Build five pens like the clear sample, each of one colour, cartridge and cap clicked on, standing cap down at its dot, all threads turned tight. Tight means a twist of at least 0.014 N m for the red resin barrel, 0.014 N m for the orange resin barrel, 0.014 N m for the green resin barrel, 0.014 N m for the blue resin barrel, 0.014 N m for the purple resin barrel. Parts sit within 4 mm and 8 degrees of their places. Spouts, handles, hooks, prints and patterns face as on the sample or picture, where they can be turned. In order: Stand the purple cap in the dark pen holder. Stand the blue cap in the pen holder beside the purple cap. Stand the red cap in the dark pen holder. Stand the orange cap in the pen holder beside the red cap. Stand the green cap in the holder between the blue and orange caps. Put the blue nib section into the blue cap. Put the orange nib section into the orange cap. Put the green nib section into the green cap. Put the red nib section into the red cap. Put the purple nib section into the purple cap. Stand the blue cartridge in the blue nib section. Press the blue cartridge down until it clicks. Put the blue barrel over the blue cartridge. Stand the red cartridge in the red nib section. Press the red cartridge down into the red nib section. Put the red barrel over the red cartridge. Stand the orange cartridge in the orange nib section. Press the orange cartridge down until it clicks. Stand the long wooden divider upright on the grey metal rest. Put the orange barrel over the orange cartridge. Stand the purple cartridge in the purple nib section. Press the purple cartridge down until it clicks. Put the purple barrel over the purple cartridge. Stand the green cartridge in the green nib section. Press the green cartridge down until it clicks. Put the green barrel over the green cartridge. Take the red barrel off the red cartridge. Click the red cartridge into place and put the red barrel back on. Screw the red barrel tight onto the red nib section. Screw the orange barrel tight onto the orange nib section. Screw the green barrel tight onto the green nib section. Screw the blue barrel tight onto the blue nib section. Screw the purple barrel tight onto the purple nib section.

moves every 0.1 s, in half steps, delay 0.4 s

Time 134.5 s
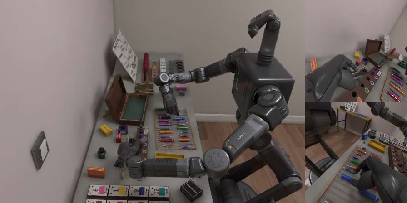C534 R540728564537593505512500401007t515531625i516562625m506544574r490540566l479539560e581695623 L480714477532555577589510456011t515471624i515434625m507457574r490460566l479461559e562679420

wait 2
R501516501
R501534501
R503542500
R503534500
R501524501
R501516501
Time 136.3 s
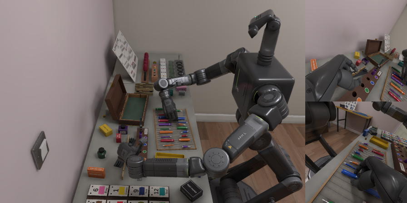C534 R539737564537593505512500401005t516532625i515561626m506544574r490540566l479539560e583698622 L480714477532555577589510456011t515471624i515434625m507457574r490460566l479461559e562679420

Rt501519493i503482493
Ri503482493m500500497r500500497l501501497
R503500500m500500497r500500497
Rm500500497l501500498
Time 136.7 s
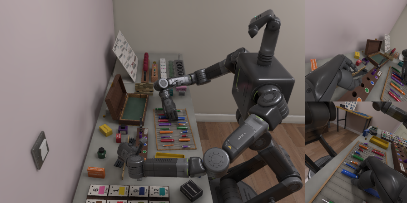C534 R539737564537593505512500401002t516534625i516559626m506544573r490540564l479539558e583698622 L480714477532555577589510456011t515471624i515434625m507457574r490460566l479461559e562679420

Rm500500497r500500497l500500498
R501496499
R500480494500500503500m500500497r500501497l500500498
R495460487500500508500
R482438469499502524500t501513496i502488496m500500497r500501498l500501498
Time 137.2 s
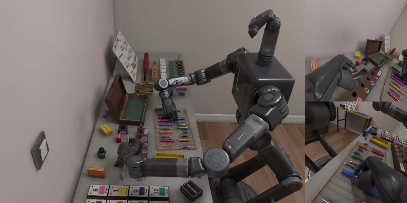C534 R539737564537593504512500401002t516535624i516559625m506544569r490540561l479540555e583698622 L480714477532555577589510456011t515471624i515434625m507457574r490460566l479461559e562679420

R472430448497502538500t501509498i501492498m500500497
R459434427497504552500r499501499
R453446416497504561500t501510497i501490497m500501499l500501499
R447458408496504565500t501509497i501491497m500501499r500501499
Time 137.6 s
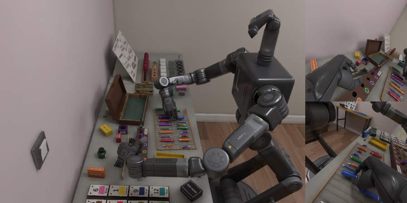C534 R538731561531595504512501401002t515535624i516559625m506544566r490541558l479540553e582697622 L480714477532555577589510456011t515471624i515434625m507457574r490460566l479461559e562679420

R447468408496504568500t501511496i502489496r500502499
R444476408496504568500t501512496i502487496
R443482406494504569500t502514495i502486495
R442490408496504568500t502516495i503485495
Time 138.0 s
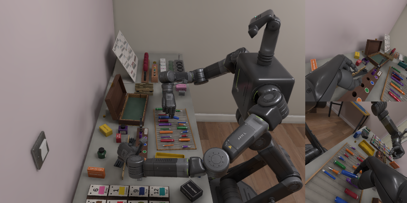C534 R527720546493600502509503400003t515535625i515560626m506545563r490542557l478541551e578697618 L480714477532555577589510456011t515471624i515434625m507457574r490460566l479461559e562679420

R440494409496506568500t502518494i503483493
R434500409497506569500i503482493
R433506411496504568500
R432512415497504564500
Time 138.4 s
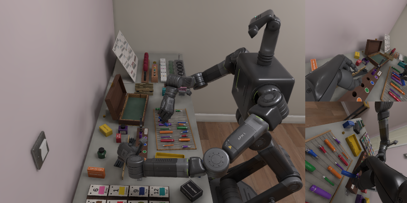C534 R514716527449586500504503400003t515535624i516559626m506545563r490543556l478541551e576701609 L480714477532555577589510456011t515471624i515434625m507457574r490460566l479461559e562679420

R433516428497504555500
R444520449499502541500
R458522471499500527500
R479514491
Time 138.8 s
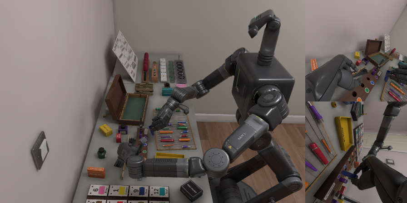C534 R499715509417556501500501400002t515535624i516559625m506545563r490543556l478541551e577709595 L480714477532555577589510456011t515471624i515434625m507457574r490460566l479461559e562679420

R493508499
Rt502513496i502488496
Rt502509498i501492498
hold
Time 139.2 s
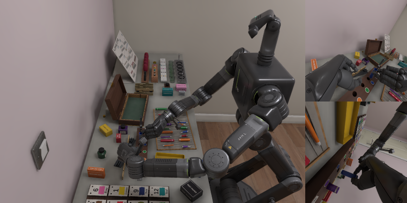C534 R489718501407538501499500400002t515535624i516559625m506545563r490543556l478541551e579712586 L480714477532555577589510456011t515471624i515434625m507457574r490460566l479461559e562679420

R503498503
Rm500500501
R503502503
R502508504499500499500
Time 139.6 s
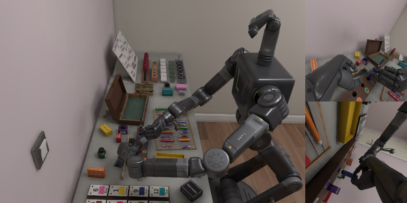C534 R489719501407537501499500400003t516535625i515560626m506545563r490543556l478541551e579712586 L480714477532555577589510456011t515471624i515434625m507457574r490460566l479461559e562679420

R502510504
R502510504499500499500
R503510503
R501512501
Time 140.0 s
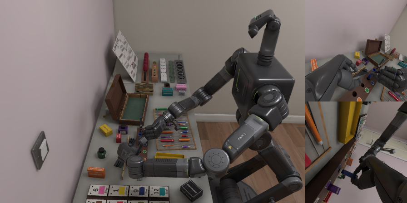C534 R489719501407538501499500400003t516535625i515560626m507545564r490543556l478541551e579712586 L480714477532555577589510456011t515471624i515434625m507457574r490460566l479461559e562679420

R501510501
R501510501
R501510501
R501510501
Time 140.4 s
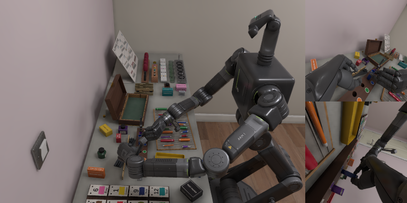C534 R489722502408538501499499400003t516535625i515560626m507545564r490543556l478541551e580713586 L480714477532555577589510456011t515471624i515434625m507457574r490460566l479461559e562679420

R503510500
R503510503
R503510503
R501510501
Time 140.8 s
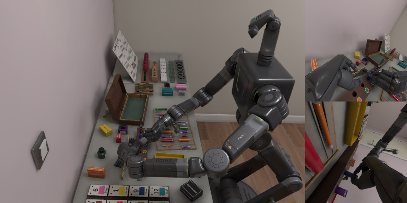C534 R489724502408539501499499400003t516535625i515560626m507545564r490543556l478541551e581713586 L480714477532555577589510456011t515471624i515434625m507457574r490460566l479461559e562679420

R501510501
hold
hold
Rt500508497r500500501
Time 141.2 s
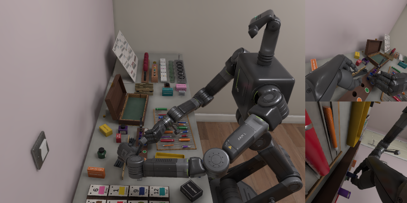C534 R489727502408538501499499400003t516535625i515560626m507545564r490543556l478541551e582714586 L480714477532555577589510456011t515471624i515434625m507457574r490460566l479461559e562679420

hold
R501498501
Rt500505499i501495498
Rt500501500i500499500r500500499
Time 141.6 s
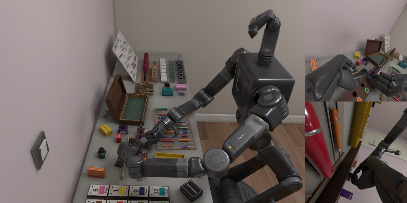C534 R489728502408538501499499400003t516535625i515560626m507545564r490543556l478541551e582714586 L480714477532555577589510456011t515471624i515434625m507457574r490460566l479461559e562679420

Rt501499500i500501500
Rt501499500i500502500
Rt501498500i500502500
Rt500498500i499503500
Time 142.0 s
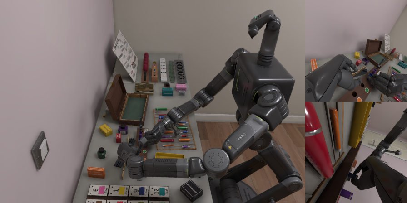C534 R489728502408538501499499400004t515534625i516560626m507545564r490543557l478541551e582714586 L480714477532555577589510456011t515471624i515434625m507457574r490460566l479461559e562679420

Rt499495500i499505500m500500502r500498502l500499502
Ri499503499m500498507r500499504l501498505
Ri500502499m500499505r500497505l500499504
Rr500499506
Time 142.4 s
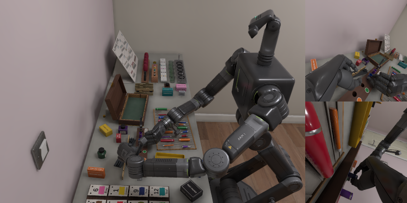C534 R489728502408538501499499400007t516532625i515563626m507545564r490543556l478541551e582714586 L480714477532555577589510456011t515471624i515434625m507457574r490460566l479461559e562679420

Rm500499504l500500502
Rt500500499i500499500r500500504
R503496503
R504494501i500499500m500500502r500500502l500500502
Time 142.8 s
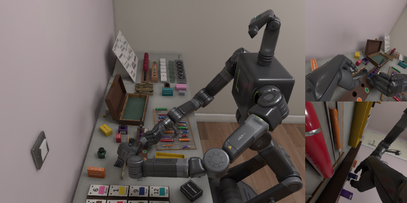C534 R489728502408538501499499400012t515528625i515566625m507544569r490540561l478540555e582714585 L480714477532555577589510456011t515471624i515434625m507457574r490460566l479461559e562679420

R507488501m500501502
R510480501
R514470503l501500501
R520460502
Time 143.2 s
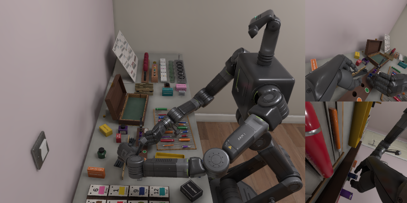C534 R489728502408538501499499400011t515528624i515565625m507542573r490540565l478540557e582714586 L480714477532555577589510456011t515471624i515434625m507457574r490460566l479461559e562679420

R520460502
R513474501l500499501
hold
hold
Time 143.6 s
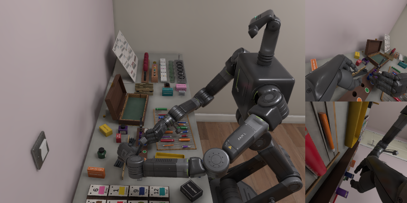C534 R492723502408539501499499400012t515528624i515565625m507543574r490540566l479540559e582714587 L480714477532555577589510456011t515471624i515434625m507457574r490460566l479461559e562679420

R505488513498500490500i500498500e493496507 L498488490500498503500
R510478527500500480500i500499500 L494480472499494504500
R518474551501500462500t500506499i501493498m499500499r500500499l500501499 L489482439496484513500
R523480569500498448500t500503500i500498500m499500500r500499500l501500500 L487492415495476520500e537496453
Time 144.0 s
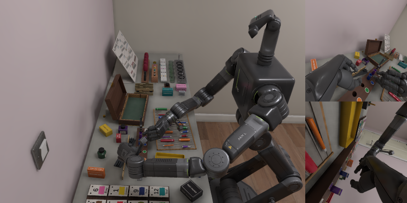C534 R493720502408539501499499400012t515528624i515565625m507543574r490540566l478539560e582714587 L480714477532555577589510456011t515471624i515434625m507457574r490460566l479461559e562679420

R526488583500498436500t500503499i500496499m500500499r500500499 L487508396493468527500e551504447
R527494587501496432500t500498501i500502501m500500501r500500501 L486518393492466528500
R527498590501496429500t500501500i500499500m500501500r500501500 L489526401492466528500
R526502591501498429500t500507499i501493498m500500498r500500498l500501498 L490526413492468526500
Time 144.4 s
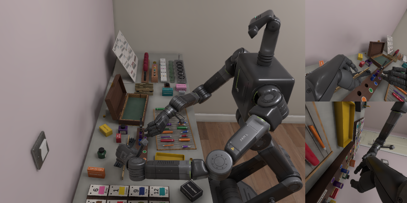C534 R496717510419558500499499400006t515531623i516561624m506543574r490540566l479539559e577709595 L477712467520559578592516464011t515471624i515434625m507457574r490460566l479461559e566678414

R526506591501498429500t500500501i499500500m500500501r499500500l500501500 L493522435495476520500
R526510591501498429500t500505499i500495499m500500499r500500499l500500499 L495514456497482514500
R525514590500498428500t500497501i499505502m500500501r500500501l500500501 L498508479499490507500
R525518590501498429500
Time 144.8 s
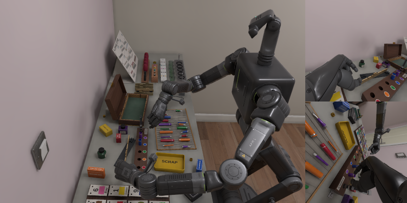C534 R503718527453588500501500400005t515532624i516560625m506544574r490540566l479539559e571698606 L474717447491564576593532484011t515471624i515434625m507457574r490460566l479461559e576682407

R523524586501496432500m500500501r500500501l500500501
R523526583501498435500i500502500
R518530565500498448500
R515532545502498463500t500499500
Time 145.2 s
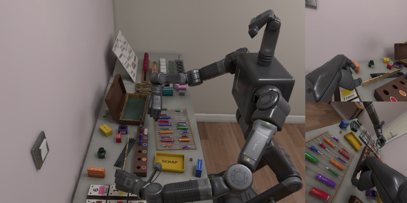C534 R509721544498600500503500400004t515533624i515561625m506544574r490540566l479539559e567692610 L472720440480564574592538491011t515471624i515434625m507457574r490460566l479461559e579684406

R510522524501498482500
R504508510501500493500
hold
R501498501
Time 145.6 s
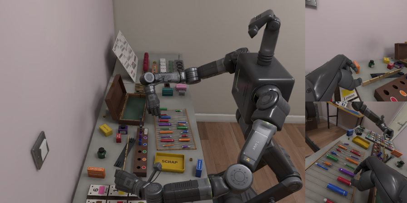C534 R514727557535594501505499400006t515532624i516562625m506544574r490540566l479539560e564689608 L472720440481564574592538491011t515471624i515434625m507457574r490460566l479461559e579684406

hold
hold
hold
L502496504
R502500504
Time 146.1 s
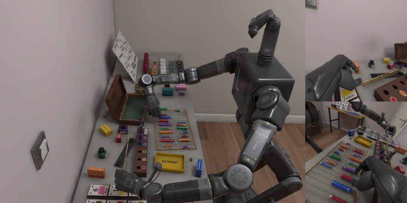C534 R515728558538593501505499400007t515531624i516562625m506544574r490540566l479539560e564689608 L472720440481564574592538491011t515471624i515434625m507457574r490460566l479461559e579684406

L502496504
hold
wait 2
R501514499
R500530497500498500500
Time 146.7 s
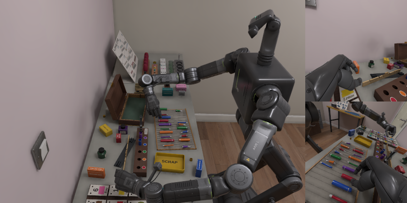C534 R515729559538593501505499400007t515531624i516562625m506544574r490540566l479539560e564689608 L472719441481564574592538491011t515471624i515434625m507457574r490460566l479461559e579684406

R501538499
R500532500
R501524501501500501500
R501516501
hold
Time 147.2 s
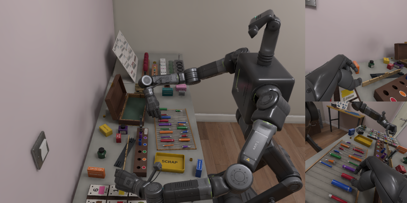C534 R514732558538593501505499400007t515531624i516562625m506544574r490540566l479539560e564690606 L472719441481564574592538491011t515471624i515434625m507457574r490460566l479461559e579684406

hold
hold
Rt500502500i500498500
Rt500504500i500495500
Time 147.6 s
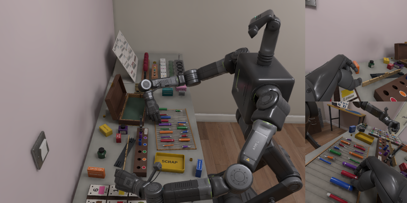C534 R514737558537593502506500400007t515531624i516562625m506544574r490540566l479539560e564691606 L472719441481564574592538491011t515471624i515434625m507457574r490460566l479461559e579684406

Rt500504500
Rt500501500i500499500
Rt500507498i501494498m500500499r500500499l500500499
Rt501513496i502487495m500500497r500500497l500500497
Rt501517494i503483493l501500497
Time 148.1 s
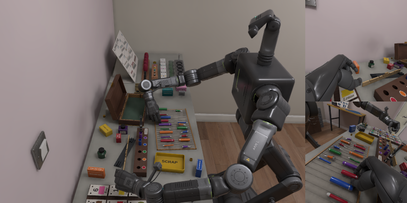C534 R514737558537593502506500400005t515532624i515560626m506544574r490540566l479539560e564691606 L472719441481564574592538491011t515471624i515434625m507457574r490460566l479461559e579684406

Rm500500497r500500497
Rt501517494i503484494m500500497r500500497l501501498
Rm500500497l501501498
Rm500500497r500500497l500500498
Rm500500497r500500497l500500498
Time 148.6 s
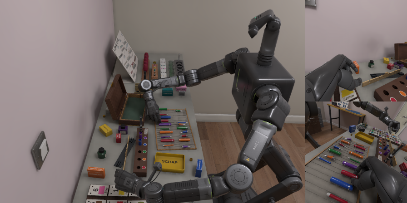C534 R514737558537593502505500400002t515534624i516558625m506544571r490540562l479539556e564691606 L472719441481564574592538491011t515471624i515434625m507457574r490460566l479461559e579684406

R503486500
R503464497499498501500m500500497r500501497l500501498
R500432489497498509500
R497404472496496516500t503516494m500500497l500501498
R495392451492494526500
R493394427489492534500m500501498r499501499l500501499
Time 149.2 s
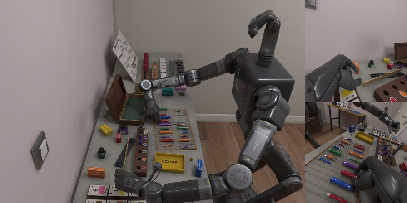C534 R514736558537593502506500400002t515534624i516558625m506544567r490540559l479540554e564691606 L472719441481564574592538491011t515471624i515434625m507457574r490460566l479461559e579684406

R491410411487490543500
R487424401485488547500
R485440394484488551500t502516495r500502499
R484452387483488556500
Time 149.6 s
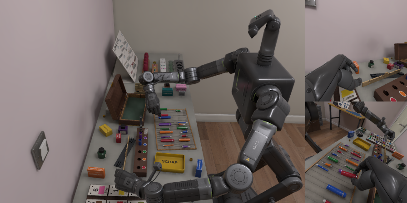C534 R513718551525597500509497400002t515535624i517559625m507544564r490541557l478541552e562688607 L472719441481564574592538491011t515471624i515434625m507457574r490460566l479461559e579684406

R483464384481488557500
R482474383483486558500
R481486382483486558500
R479494380481486560500
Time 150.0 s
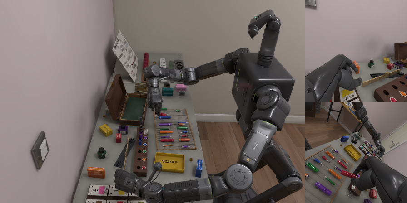C534 R509704530493599491519493402003t515535624i517559625m507545563r490543556l478542551e559688601 L472720441481564574592538491011t515471624i515434625m507457574r490460566l479461559e579684406

R478506382481486560500
R475514382481486560500
R472528385484488557500
R469540387484488554500
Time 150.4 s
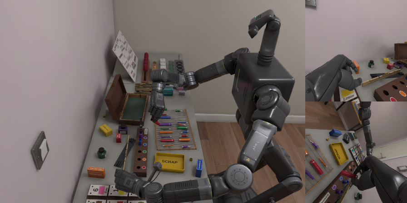C534 R503700506457588478531491405003t515535624i517559625m507545563r490543556l478542551e559692590 L472719441481564574592538491011t515471624i515434625m507457574r490460566l479461559e579684406

R468556397485490550500
R468570409487490543500e509510442
R472574431491494530500e493492458
R475566459495496517500t503516494e487480473
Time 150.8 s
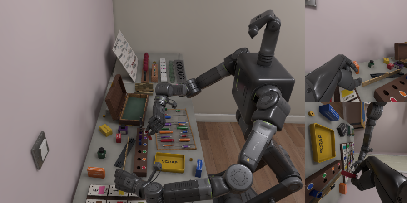C534 R497702482430562464542495410003t515535624i517559625m507545563r490543556l478542551e561697577 L472719441481564574592538491011t515471624i515434625m507457574r490460566l479461559e579684406

R483544486497500509500e490484485
R493522499e496492493
R500506503
hold
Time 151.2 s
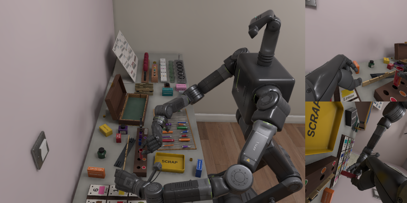C534 R490714464420539455549499413003t515535624i517559625m507545563r490543556l478542551e561697568 L472720441481564574592538491011t515471624i515434625m507457574r490460566l479461559e579684406

hold
R502500504
R502504504
R503508503499500499500
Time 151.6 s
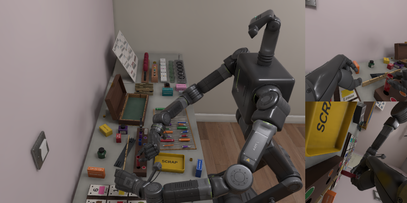C534 R488718463419537455549500413002t516535624i516559625m507545563r490543556l478542551e561696567 L472719441481564574592538491011t515471624i515434625m507457574r490460566l479461559e579684406

R503510503496498499500e500502500
R503508503e499500501
R502510504497500500500e499500501
R503508503e501498499
R503510503e500498497
